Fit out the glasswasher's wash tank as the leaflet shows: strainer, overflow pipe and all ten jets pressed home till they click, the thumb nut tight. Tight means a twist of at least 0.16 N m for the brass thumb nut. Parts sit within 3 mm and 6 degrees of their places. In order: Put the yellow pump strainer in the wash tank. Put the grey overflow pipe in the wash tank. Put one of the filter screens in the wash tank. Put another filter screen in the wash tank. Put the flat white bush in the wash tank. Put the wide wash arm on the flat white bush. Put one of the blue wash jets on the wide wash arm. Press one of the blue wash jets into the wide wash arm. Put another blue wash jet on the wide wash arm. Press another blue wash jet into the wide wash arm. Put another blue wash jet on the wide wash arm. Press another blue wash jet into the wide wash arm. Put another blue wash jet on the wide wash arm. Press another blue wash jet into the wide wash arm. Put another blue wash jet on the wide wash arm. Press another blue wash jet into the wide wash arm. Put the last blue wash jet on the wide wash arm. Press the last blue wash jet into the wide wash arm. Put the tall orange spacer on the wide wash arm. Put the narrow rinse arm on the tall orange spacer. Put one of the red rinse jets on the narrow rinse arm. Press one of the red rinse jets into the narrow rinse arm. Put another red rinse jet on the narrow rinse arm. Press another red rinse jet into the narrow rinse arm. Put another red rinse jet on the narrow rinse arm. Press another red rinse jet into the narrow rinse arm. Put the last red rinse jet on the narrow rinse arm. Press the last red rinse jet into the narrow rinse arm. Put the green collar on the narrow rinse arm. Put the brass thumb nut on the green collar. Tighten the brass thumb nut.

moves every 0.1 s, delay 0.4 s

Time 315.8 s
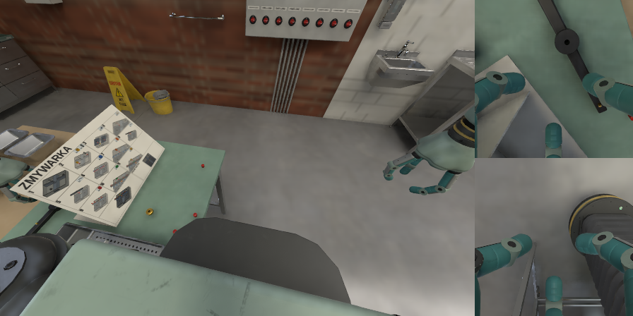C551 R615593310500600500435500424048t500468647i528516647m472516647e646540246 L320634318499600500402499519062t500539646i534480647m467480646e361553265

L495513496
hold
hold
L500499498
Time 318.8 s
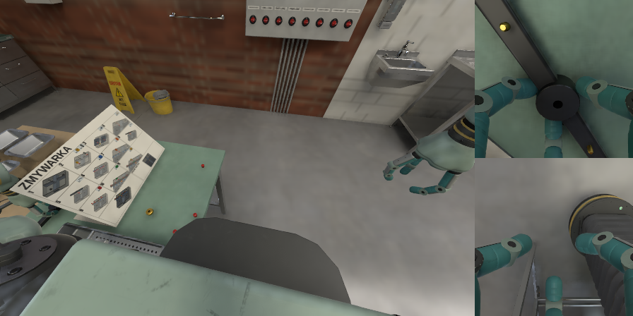C551 R615593310500600500435500424048t500468647i528516647m472516647e645540246 L314660316498600501402497519040t500532646i524486647m479487647e367569280

Lt500479492i475515486m523514485
Li477515487
L501498499
Lt500482493i481514489m519510489
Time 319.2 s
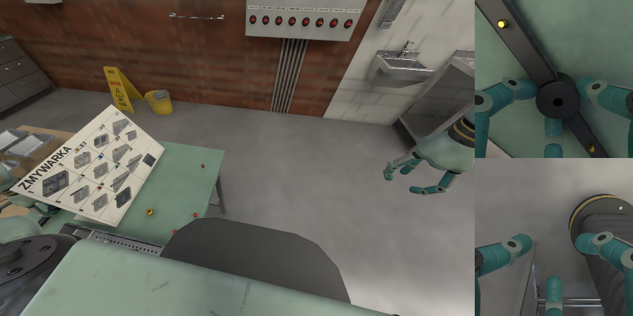C551 R615593309500600500435500424048t500468647i528516647m472516647e646540246 L313660316498600501402497519034t500531646i520487645m483490645e367569280

L501494499t500486495i485512492m515507492
L501485499
L501472498
L502458498t500485495i483512491m516508492
L504447497
L505441497t500483493i481514489m518510490
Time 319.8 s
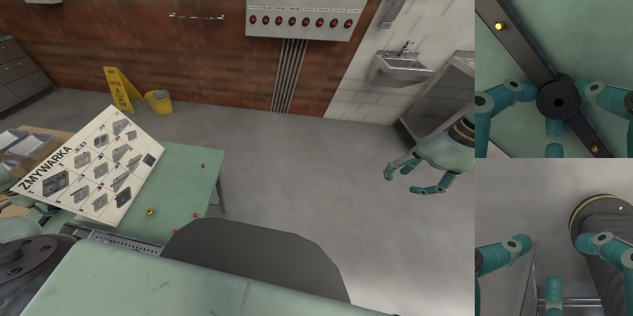C551 R615593309500600500435500424048t500468647i528516647m472516647e646540246 L314660316498600501402497519033t500530646i520488646m483490645e366568280

L504441497t500480492i478516487m520511488
L503447497t500479491i477516486m521512487
L502457497
L502467497
